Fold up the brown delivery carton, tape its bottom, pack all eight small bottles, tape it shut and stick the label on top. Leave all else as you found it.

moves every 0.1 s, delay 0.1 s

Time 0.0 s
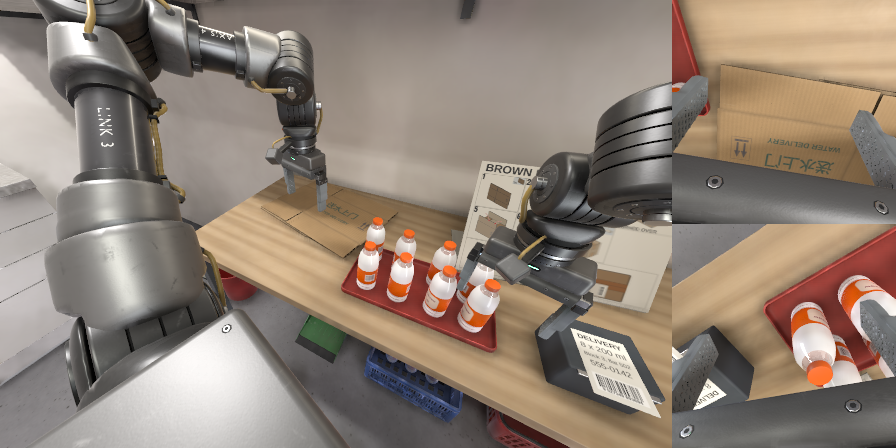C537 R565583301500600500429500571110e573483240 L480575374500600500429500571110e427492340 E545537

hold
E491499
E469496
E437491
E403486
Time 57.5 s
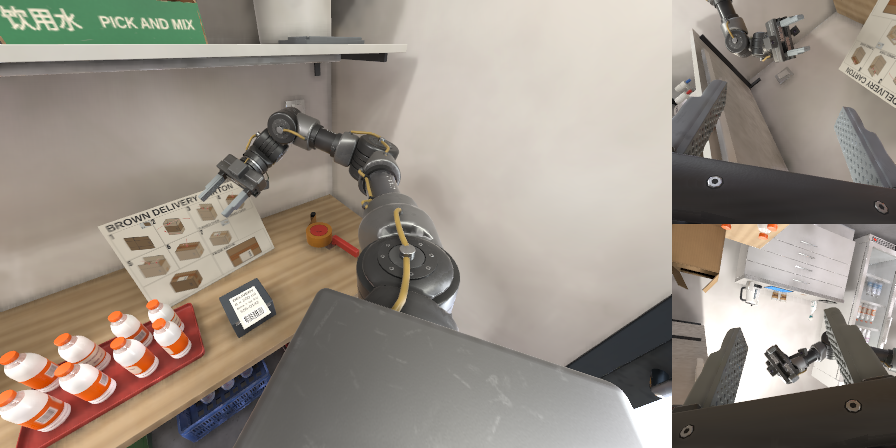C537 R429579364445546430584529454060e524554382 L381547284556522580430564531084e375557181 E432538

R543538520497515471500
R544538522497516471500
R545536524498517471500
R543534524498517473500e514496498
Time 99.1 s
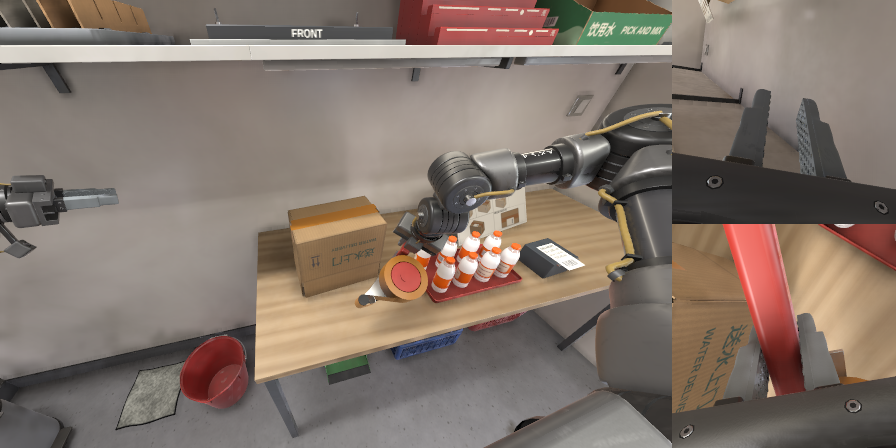C537 R548614364501589545579527445022e601528329 L382561354571528565432500574022e347559248 E483538

R495540485477526499500e468516519
R493543486480524499500e469522518
R490549487484520499500e470531517
R489549488490515500500e476532513
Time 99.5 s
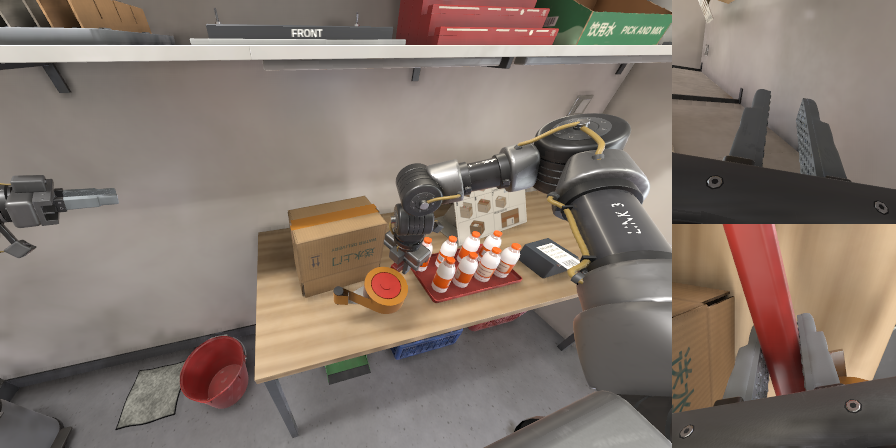C537 R545632359512598515554506416022e587537337 L382561354571528565432500574022e347559248 E483538

R489542490495509501500e482530509
R491536494498505502500e493530505
R495538497e497532503
R499540498e497531502
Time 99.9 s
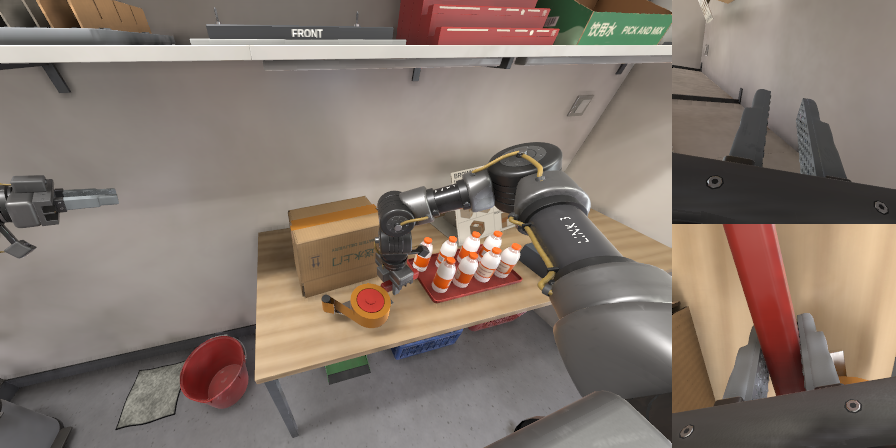C537 R541651356514599507543500410022e581550340 L382561354571528565432500574022e347559248 E483538

R501535500e496525501
R500524500499499501533e499515500
hold
hold
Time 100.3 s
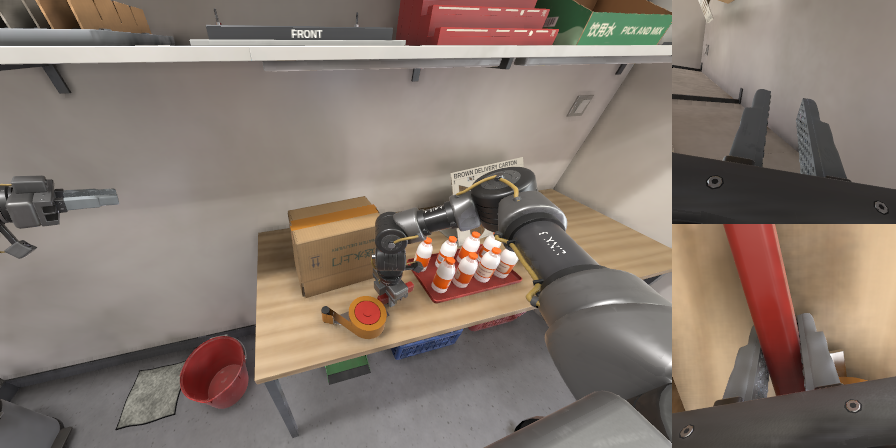C537 R541662356513599507543500410022e580557340 L382561354571528565432500574022e347559247 E483538

R500500499
hold
hold
hold
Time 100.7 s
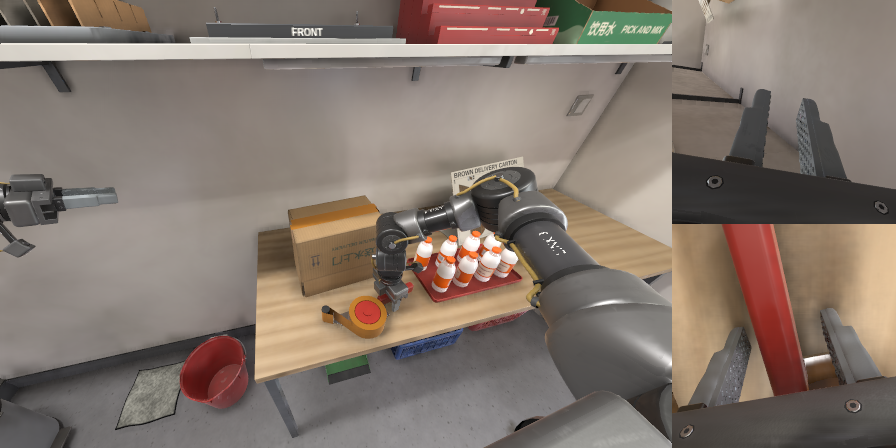C537 R541662355513599506543500410055e580557341 L382561354571528565432500574022e347558248 E483538

hold
hold
hold
R500479500500500500503
R499458499500500500506
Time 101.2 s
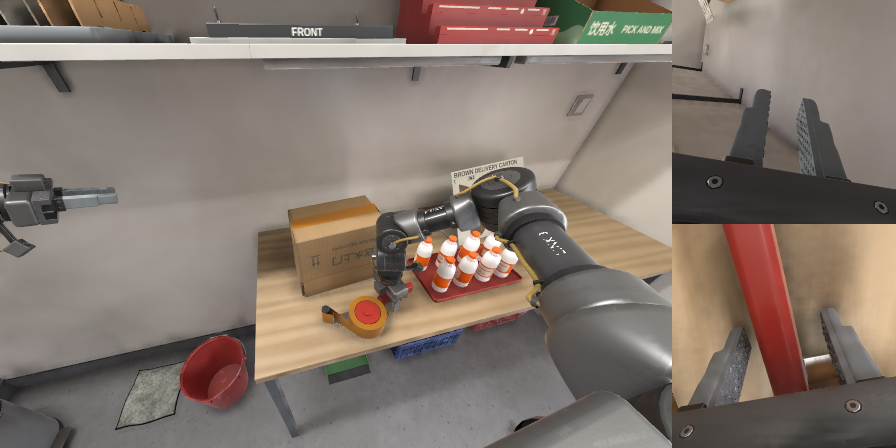C537 R541657355513599506543500410061e580555340 L382561354571528565432500574022e347558247 E483538

R498445499
R499450498
R499467499
R500487500
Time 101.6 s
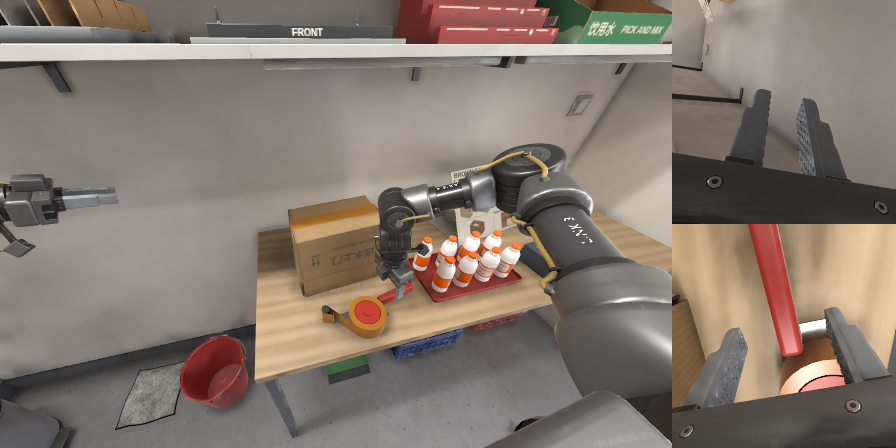C537 R541640355513599507543500410061e584544339 L382561354571527565432500574022e347558248 E483538

hold
hold
hold
R510497506500502506508
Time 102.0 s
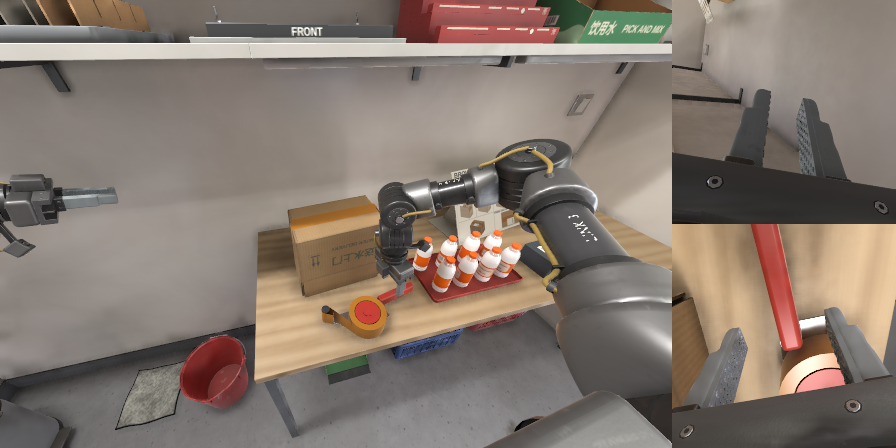C537 R541640355513599506543500410061e584543339 L382561354571527565432500574022e347558248 E483538

R521494513498505513517e547497484
R533488522496509521500
R537481526494511527524
R533474527493512531500
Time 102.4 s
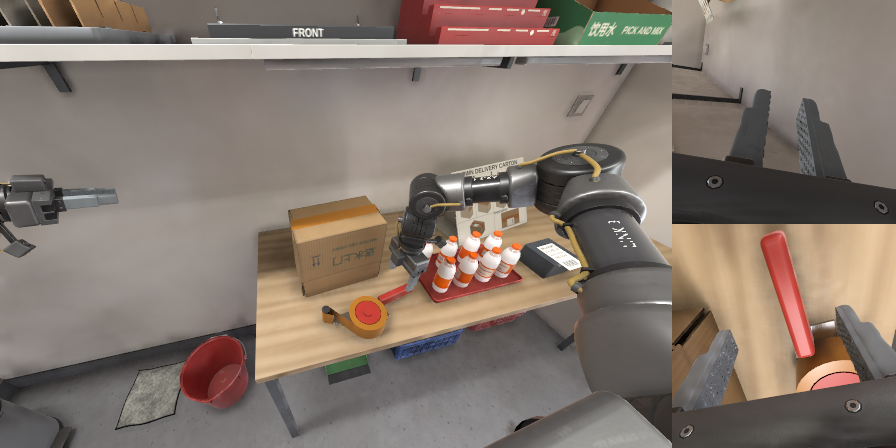C537 R551636362488599501533505406086e606544329 L382561354571527565432500574022e347559248 E483538

R523468525492512531509
R512462523490512531500
R504457520488511530505
R495452517487510530500
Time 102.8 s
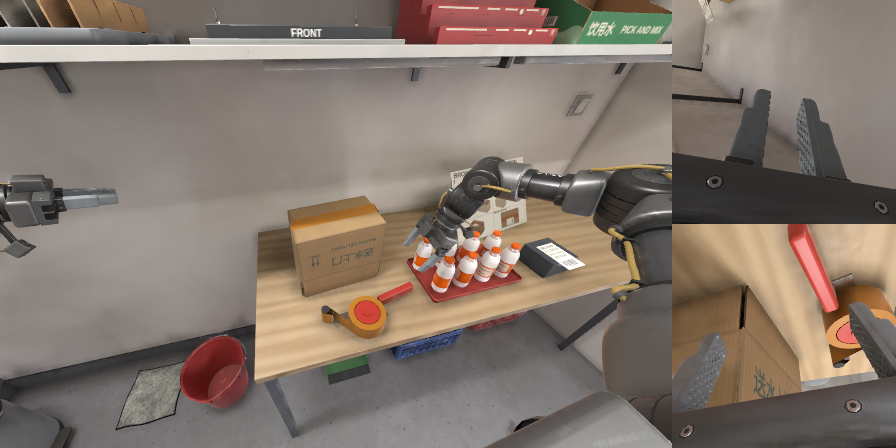C537 R558621372448585494515503401100e621546320 L382561354571527565432500574022e347559248 E483538

R488448515486509530500
R481444512485508530500
R475442510484507529500
R475450507486505523500
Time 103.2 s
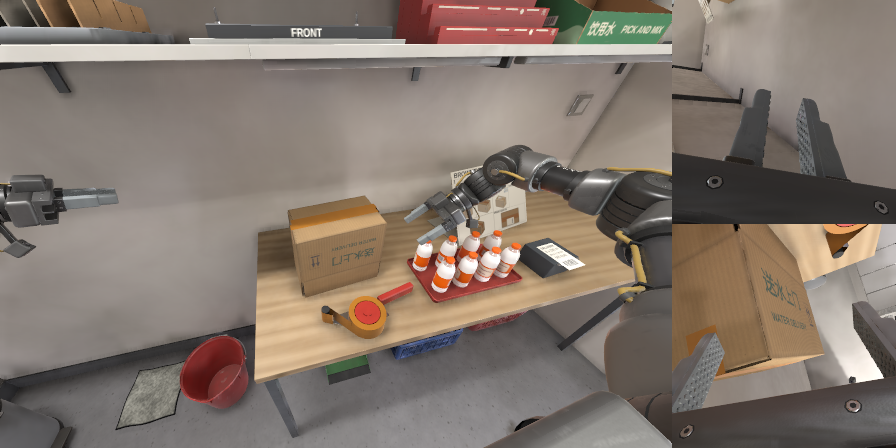C537 R552599377417555488505487401100e621549319 L382561354571528565432500574022e347559248 E483538

R478463504489503517500
R486479501494501510500
Re501500499
hold
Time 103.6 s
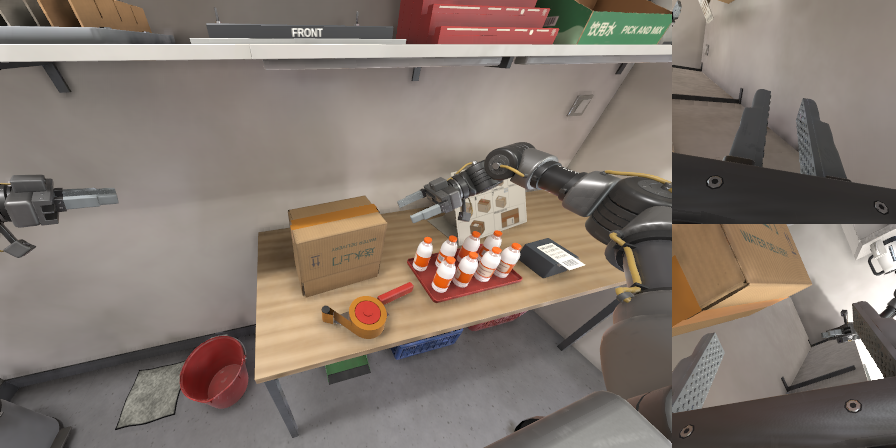C537 R546589378409540486506479402100e621551320 L382561354571528565432500574022e347559248 E483538

hold
hold
B496500495
B485500482
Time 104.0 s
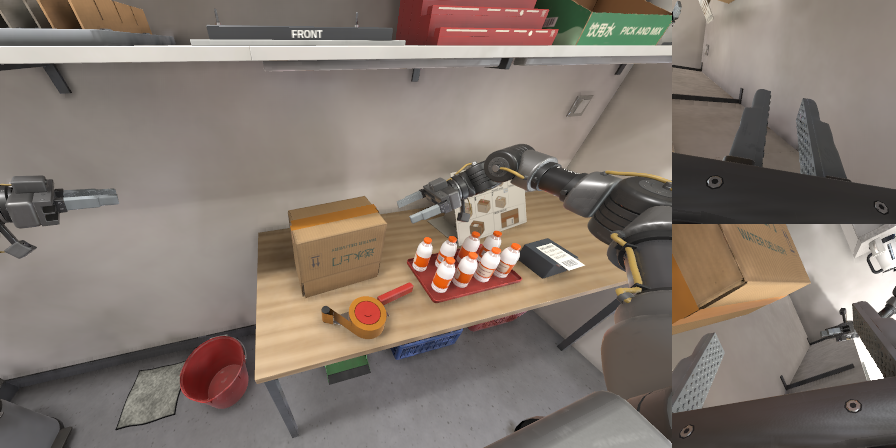C537 R546590378409540486506479403100e621551319 L382562354571528565432500574022e347559247 E483538

R502500498 L502499499 B470501464
R505497495 B458502448
R507497494 L507494494 B450503439
R505497495 B449503439
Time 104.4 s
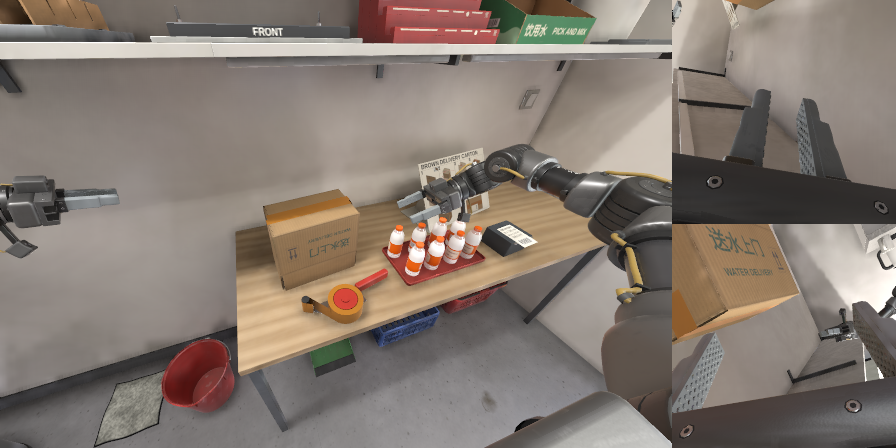C537 R546590378409539486506479402100e616551326 L382561354571528565433500574022e344559247 E483538

R500499498500501500500 L500499499 B453502445
B463502457
R494502503 B475501472
R496501504 L497503502 B492500488
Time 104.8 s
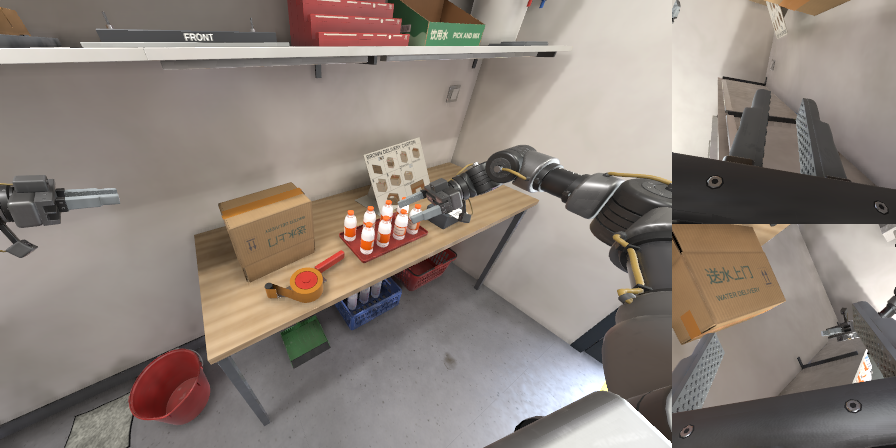C537 R546589378409539487505479402100e621552321 L382561354571527565432500574022e346559249 E483538

R496501504 L497502502 B508500492
L496503503 B522500481
R499502504 L498504505 B534499466
L502502505 B545498454
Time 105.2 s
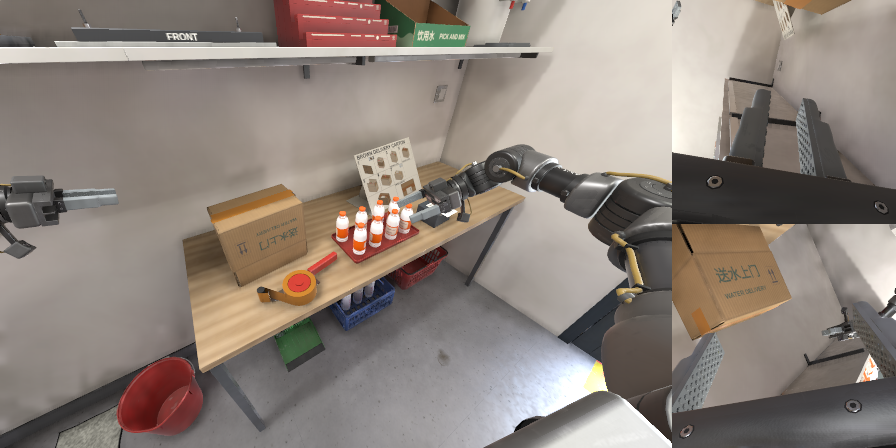C537 R546589378409540487505479402100e622551320 L382561354571527565432500574022e348559248 E483538

L505500505 B554497446
R503502502 B560497442
B563497440
B563497439
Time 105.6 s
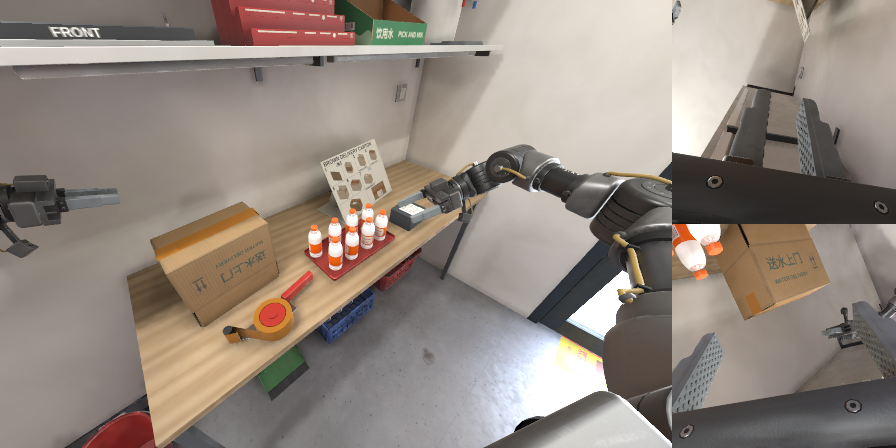C537 R546589378409540487505478402100e621551319 L382561354571527565432500574022e347559248 E483538

L500500500500501500500 B559497442
B554497448
L503498498500500500500 B544498457
B534499467
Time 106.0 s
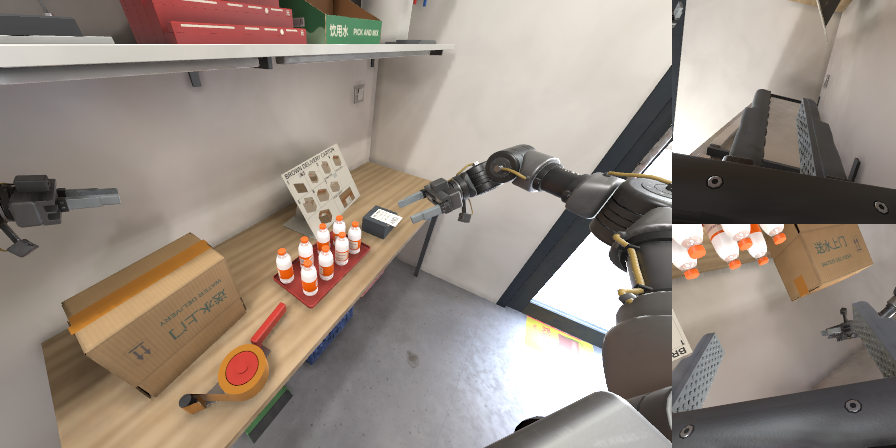C537 R546590378409540486505478403100e621551318 L383562354572528564433501574022e347558247 E483538

R499498497 L498498495 B521499481
R497497496
L497498494 B501500504
B499500515
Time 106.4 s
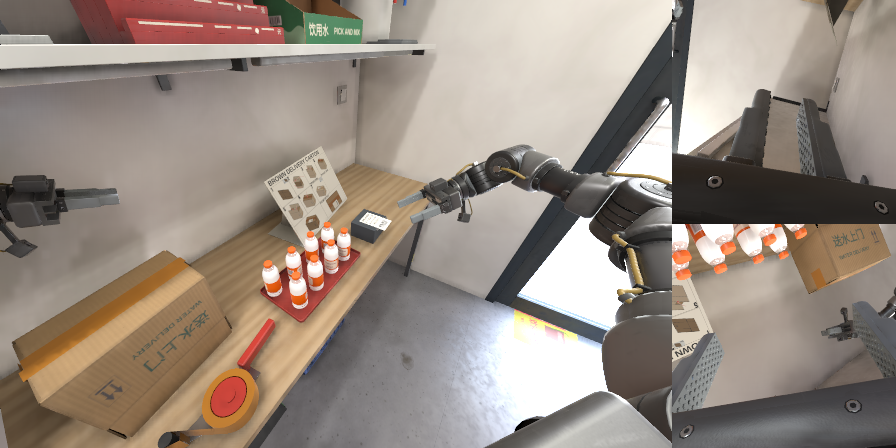C537 R546590378409540486505478403100e621551319 L382561354571528564433501574022e347559248 E483538

L500499498 B500500525
R498501502500499500500 L499501501 B500500534
R497501502 B500500542
B500500550
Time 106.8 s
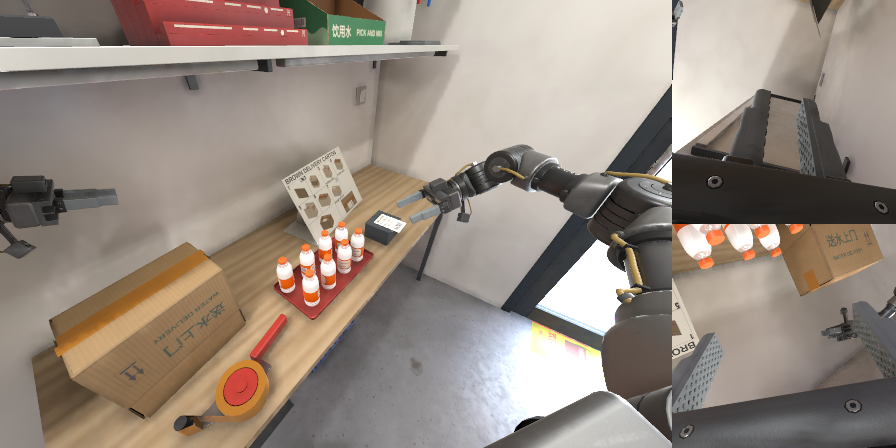C537 R546590378409539486506478403100e622551317 L382562354571528564433501574022e347559250 E483538

R499498498 L499499497 B500500558
B500500565
L499500499500499500500 B500500571
R499501500 B500500575
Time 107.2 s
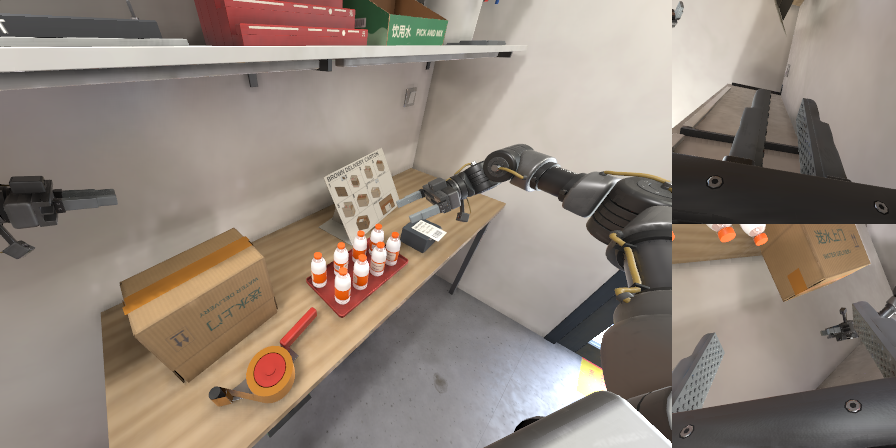C537 R545589378409539486506479403100e623551317 L381561353571528565432501574022e347559252 E483538

R498500500 B500500578
L499499499 B500500581
B500500582
B500500580
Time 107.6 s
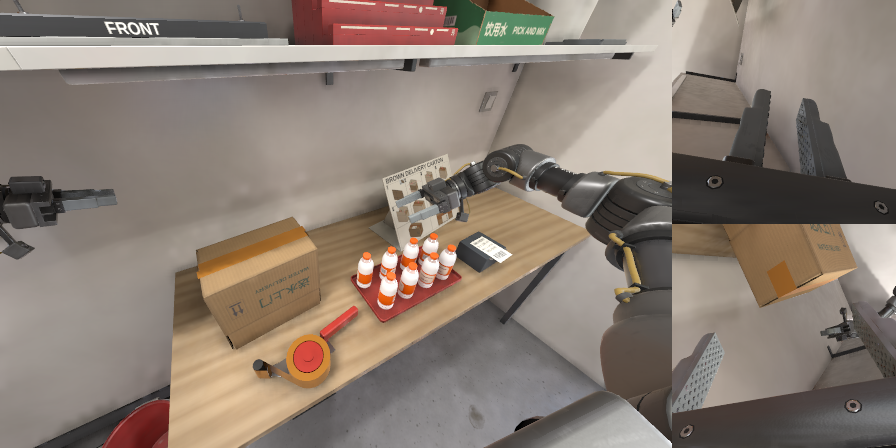C537 R545589378409540486506478403100e620551320 L381561353571527565432501574022e347559247 E483538

B500500581
B500500579
B500500575
B500500570
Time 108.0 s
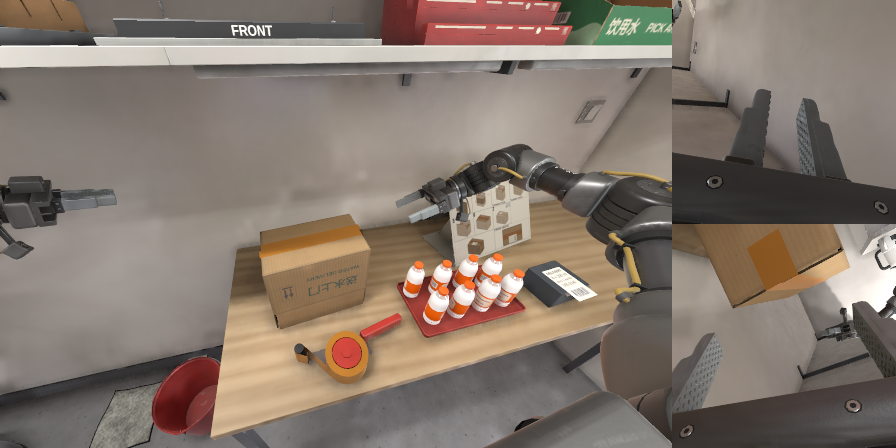C537 R545589378409540486506478403100e620551320 L381561353571527565432501574022e347559247 E483538

B500500565
R502500500 L502499500 B500500558
B500500552
B500500543
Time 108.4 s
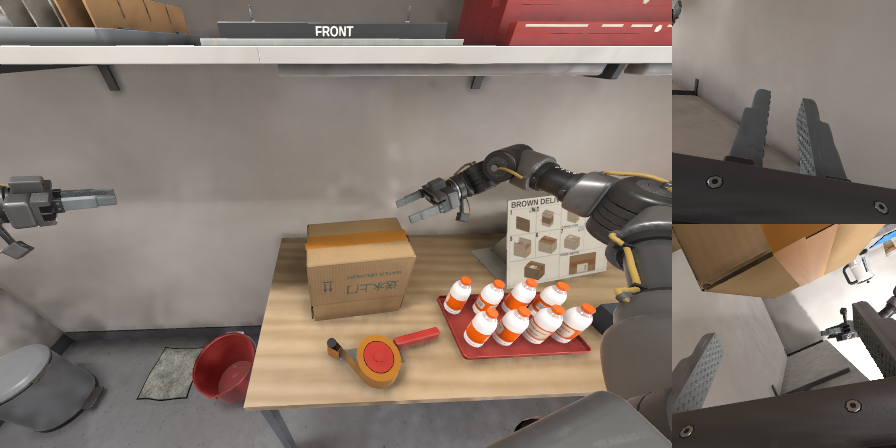C537 R546589378409540486506479403100e622551318 L382561353571527565432501574022e347559250 E483538

B500500535
R501500499 L501500500 B500500525
R502500499 L502500501 B500500516
R503500499 L503500501500501500500
